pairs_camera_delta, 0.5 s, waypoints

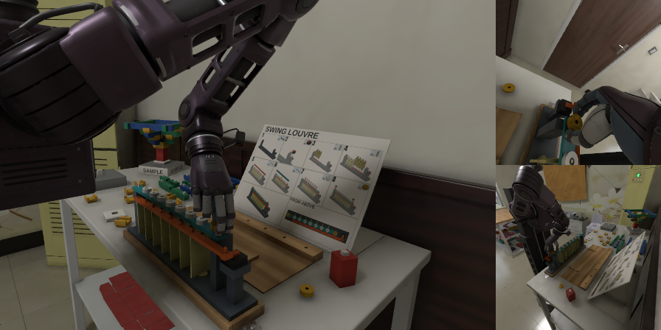R -49 99 505, -3 97 23, 33 23 -92, 30, tips 13 18 104, 20 61 105, 6 61 106, -8 33 54, -18 32 49. Base. Camera 1143, 2 -97 -23

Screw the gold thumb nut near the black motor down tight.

position x=+0 y=+0 z=+0 rotation rx=+0.0 ry=+3.7 rz=+1.0 grip=-10 thumb thumb_x=+0 thumb_y=+1 thumb_z=+0 index index_x=+0 index_y=-8 index_z=+0 middle middle_x=-1 middle_y=-8 middle_z=-1 ring ring_x=+0 ring_y=+0 ring_z=+0 little little_x=+0 little_y=+1 little_z=+1 | base forward=+0 left=+0 turn_left=+0.0
